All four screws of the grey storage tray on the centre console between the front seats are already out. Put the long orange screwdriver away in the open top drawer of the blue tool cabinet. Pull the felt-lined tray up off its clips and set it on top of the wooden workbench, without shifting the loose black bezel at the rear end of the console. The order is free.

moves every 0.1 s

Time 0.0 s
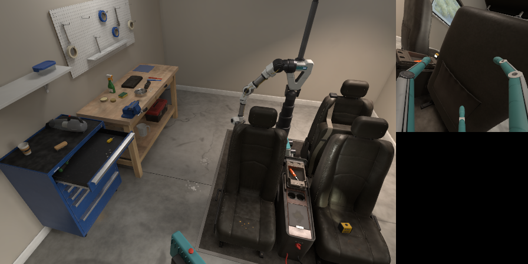C537 R630870715538507408408495461175t500404700i583548700m417548700e635782804

R501500501
R511506501503500498500
R528516501507500495500
R545526501511501492500
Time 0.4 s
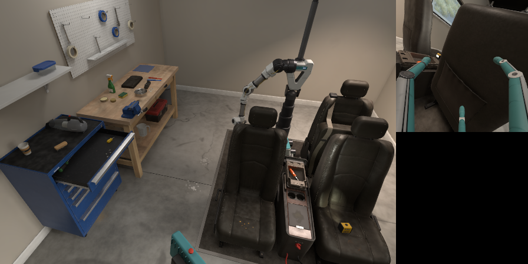C537 R635873715539510408408500461175t500404700i583548700m417548700e635782805

R555533502514502489500
R562535502517502486500
R566536503520503483500
R567533503522504481500
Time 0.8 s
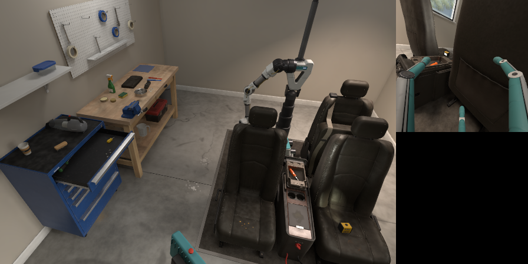C537 R656886715538522410409525467175t500404700i583548700m417548700e639784808

R567529503523506479500
R565524502524507477500
R561520501524509475500
R557515500525511473500
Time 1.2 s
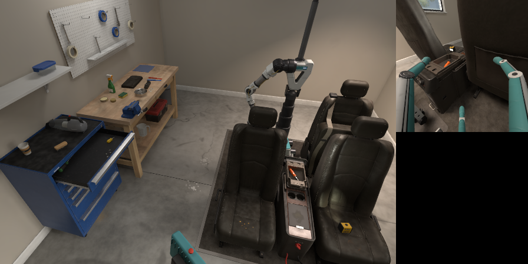C537 R679896716538536415419557487175t500404700i583548700m417548700e642785812

R554512499526512471500
R552507498527512470500
R552503496527512470500
R553499494526511470500
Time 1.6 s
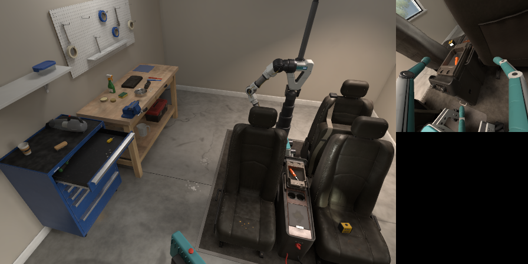C537 R697899715542548422446581521175t500404700i583548700m417548700e645786813

R555495493525509471500
R557491490524506474500
R558488487521502477500
R560486484518497482500
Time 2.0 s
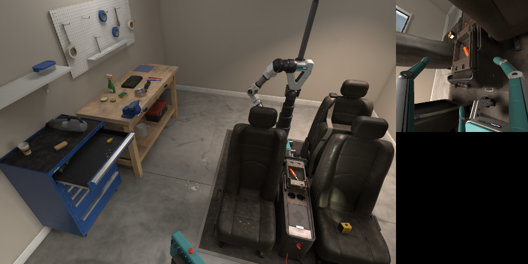C537 R718896712553553433475584547175t500404700i583548700m417548700e648789812

R561484481513491487500
R562485477508485494500
R561487472502479502500
R557492467497475510500
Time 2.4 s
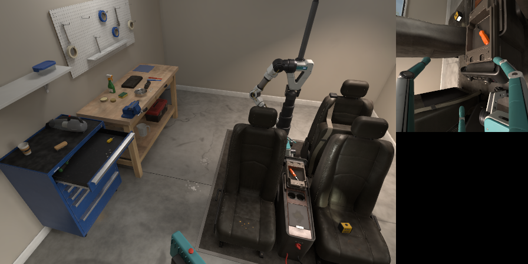C537 R741891704567555450471582550175t500404700i583548700m417548700e654794804

R550496462492472517500
R539500459490473521500e524514452
R529502457488475523500e524511453
R519502456488479525500e525508458
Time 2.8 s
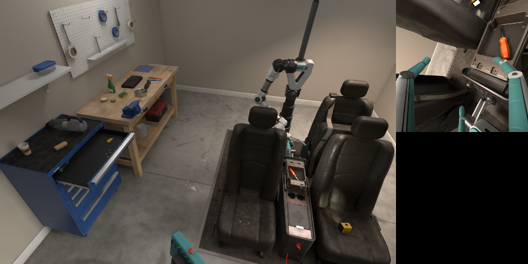C537 R754891691566566464438575525175t500404700i583548700m417548700e665800788

R513501455488482526500e526506462
R507499454488486526500e526504465
R501496452488488526500
R496492451487490527500
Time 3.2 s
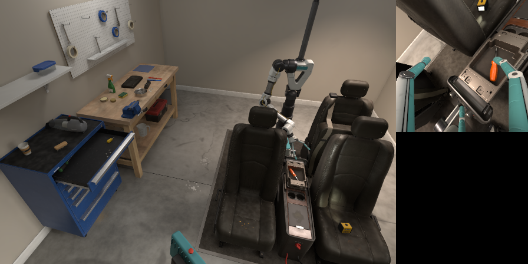C537 R755892674549579464415553502175t500404700i583548700m417548700e675802775

R492488450487492527500
R489483449487494528500e522497469
R487477447487495529500e520495466
R486469446487496531500e521493464
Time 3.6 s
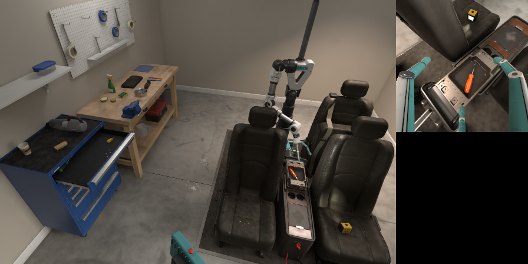C537 R749885655523586454403520489175t500404700i583548700m417548700e684801764

R486462446486497532500e522491464
R489456450487497530500
R492454456488498527500
R496457464490498523500
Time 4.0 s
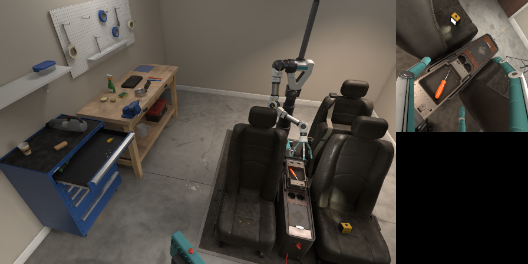C537 R742870636495581442403483485175t500404700i583548700m417548700e692798751

R499462472491499519500
R500474482494499513500
R501486492
R500496498499500503500e497498494
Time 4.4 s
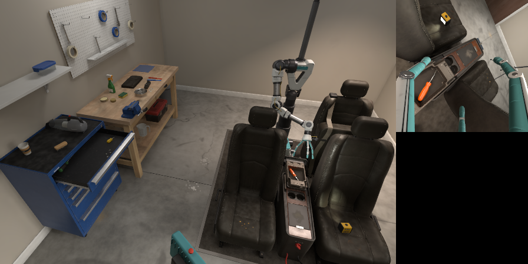C537 R741861630484576436406468485175t500404700i583548700m417548700e696796745

hold
hold
hold
R501502500
R501508500e498506500
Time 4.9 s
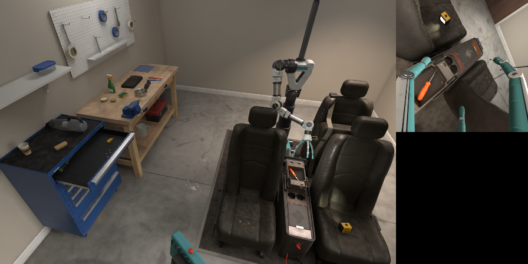C537 R741861630484576436406468485175t500404700i583548700m417548700e696795745

R501515500e498514500
R501523501e498522500
R501529501e498526500
R501533501e499527500
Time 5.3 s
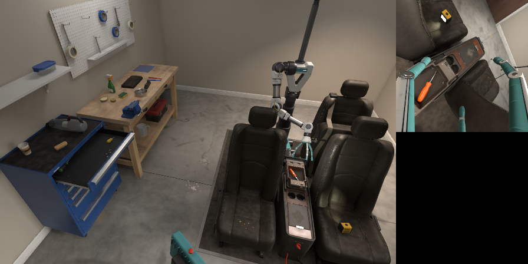C537 R741868630484576436406468485175t500404700i583548700m417548700e696802745

R501531501e498527500
R501528501e498527499
R501526501e497527499
R501526501e497527499
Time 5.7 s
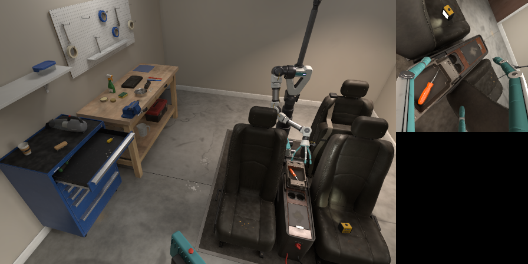C537 R742878630484576436406468485175t500404700i583548700m417548700e696811745

R501526501e497527499
R500526501e497527499
R500527501e497527499
R500526500e497527498
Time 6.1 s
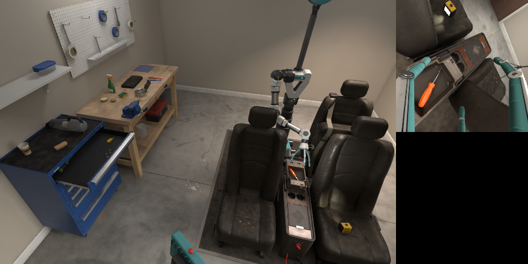C537 R741887630484576437406468485175t500404700i583548700m417548700e695821744

R501526500e497527498
R501524500e497527498
R501523500e496527498
R501519500e495527498
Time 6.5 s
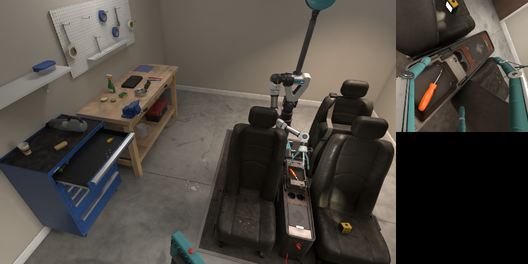C537 R742896630484576437406468485175t500404700i583548700m417548700e695831744

R500513500e495522497
R501506500
R501501500
hold
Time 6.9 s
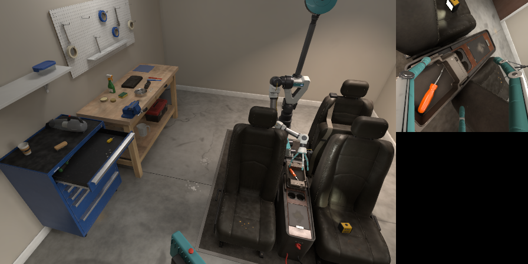C537 R741899630484575436406468485175t500404700i583548700m417548700e694836743

hold
hold
Rt500499500
Rt500494497i506503497m495503497
Rt500484491i514508491m486508491
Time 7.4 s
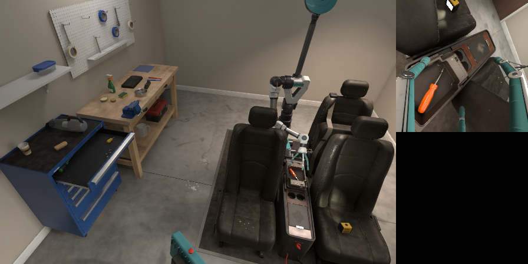C537 R741899630484575436406468485175t500401699i585549699m415549699e694836743

Rt500477487i520512486m480512486
Rt500480487i518511486m482511486
hold
Rt500496497
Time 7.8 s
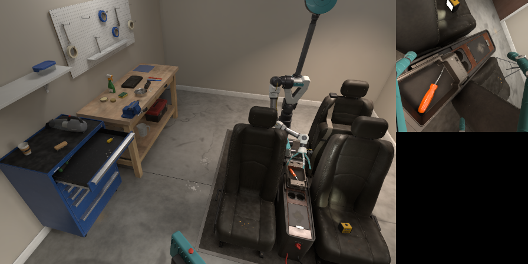C537 R741899630484576436406468485175t500376683i606562683m394562683e694836743

hold
Rm499500500
R501504500
R501515501
R502529501
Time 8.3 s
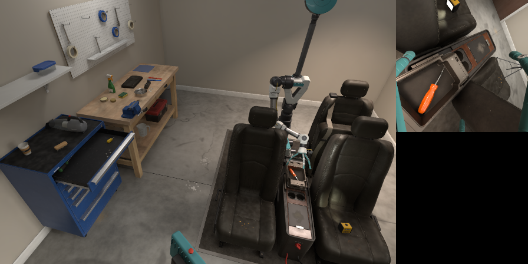C537 R742900630484575436406468485175t500375683i608562682m392562682e694836743

R502543502501500500500
R502550502
R502550502e514497494
R502546502e514496492
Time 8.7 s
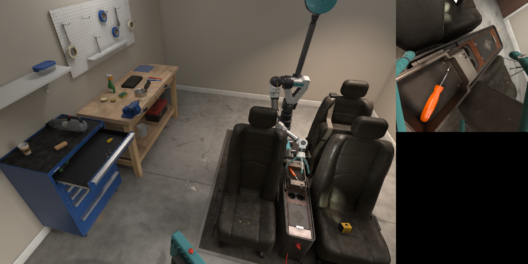C537 R742916630484576437406468485175t500375683i608562682m392562682e700836743

R502537502501500500500e512496492
R502527502
R501515501
hold
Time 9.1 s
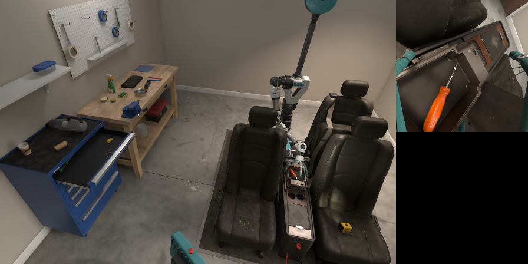C537 R743927631484577438406468485175t500375683i608562682m392562682e704835741

hold
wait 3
R501501500
R501502500
hold
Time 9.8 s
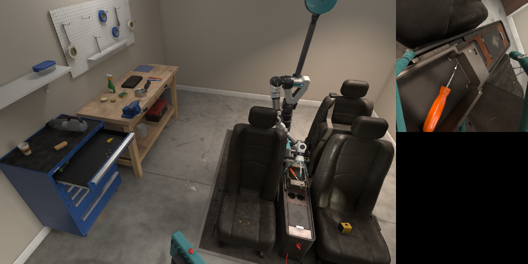C537 R743927631484577438406468485175t500375683i608562682m392562682e704835741

R501501501
hold
hold
Rt500513507m504497505
R501501500t500525512m507496508
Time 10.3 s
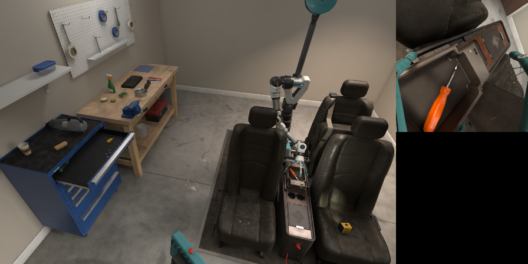C537 R743927631484577438406468485175t500384688i608562682m394561685e704835741

Rt500526511m522487512
Rt500521509m522487512
Rt500526508m522486511
Rt500526508m520483511
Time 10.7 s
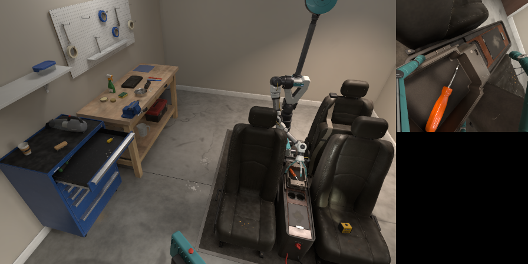C537 R744927631485577438406469485175t500395693i608562682m401562688e704835741

Rm519481511
Rt500522507m519479511
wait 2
R497499498
R496497498499500501500
R496496498
R496494498499500500500
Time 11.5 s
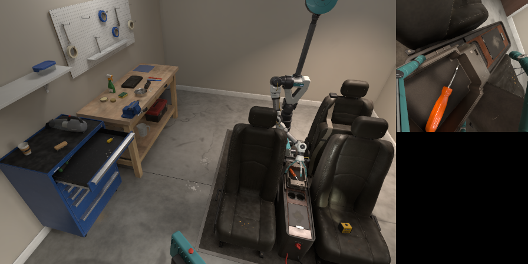C537 R744927631485577438406469485175t500395692i608562682m401561689e704835741

R497493498
R497492498
R497493499
R499494498500500499500
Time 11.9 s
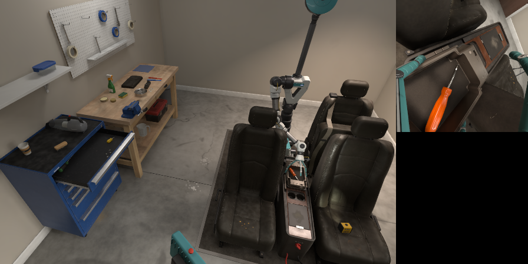C537 R743925631485576437406469485175t500395693i608562682m400561688e702836742

R499495499
hold
hold
hold
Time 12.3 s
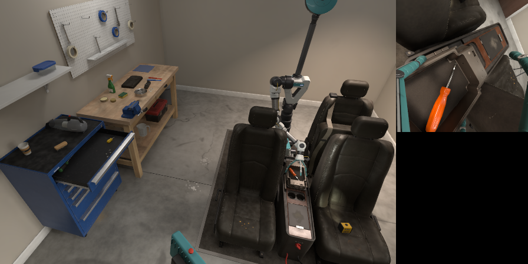C537 R743924631486576437406470485175t500397693i608563682m401560689e701836743

R499491499
R500481499500500502500
R501470500
R502462502499501503500e489501502
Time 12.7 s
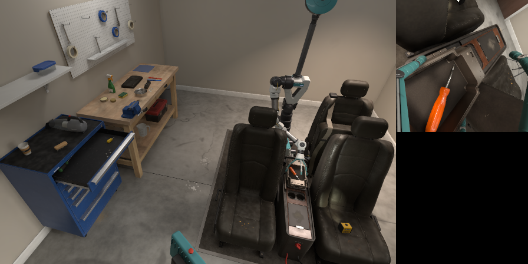C537 R743919631485576436406469485175t500397693i608563682m401561689e699836743

R504453503498501503500
R505444503
R506438505499500502500e491501502
R505436506499500502500e492500499
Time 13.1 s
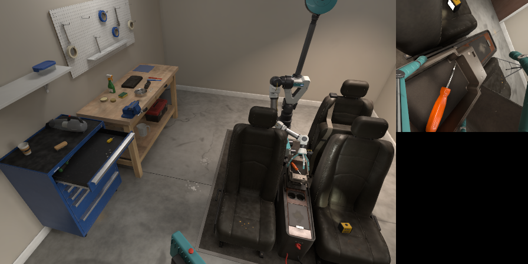C537 R744901632483574435407467486175t500398694i608563682m401561689e696837745

R503436507e494499498
R503436507e497498496
R503436508e500497494
R504436508e503497492
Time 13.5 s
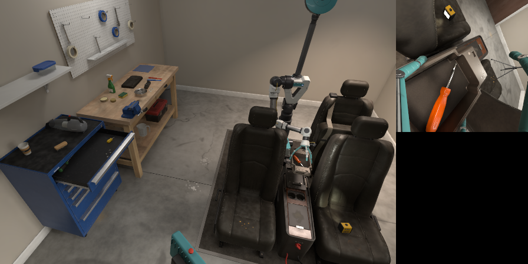C537 R745878634483573434407466486175t500398694i608563682m401561689e694837745

R503436508e506496489
R503436509e508494487
R503437509e510493484
R503437509e513491482
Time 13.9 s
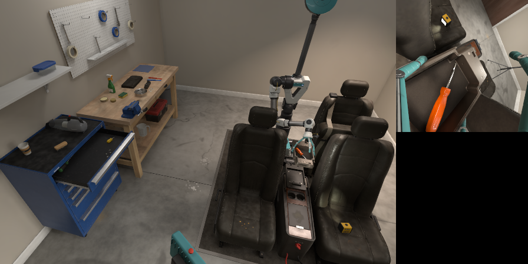C537 R745855637483573434407466486175t500398694i608563682m401561689e696836742

R503438508e515490480
R503441508e517488479
R503449507e515488480
R503459506e514489482
